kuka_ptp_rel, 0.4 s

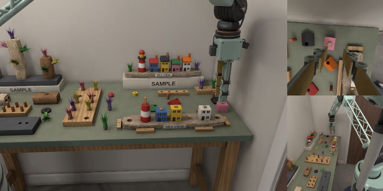R joints 14 53 81 -3 44 39, 924 -243 99, 2 -5 -100, -78 -63 1, 46. Torso joints 144. Base. Camera 55 -568 544, 67 58 -46, 66 -76 -1

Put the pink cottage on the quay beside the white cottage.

PTP_REL {A1 -0.41, A2 2.75, A3 -3.86, A4 -0.74, A5 0.81, A6 1.30}
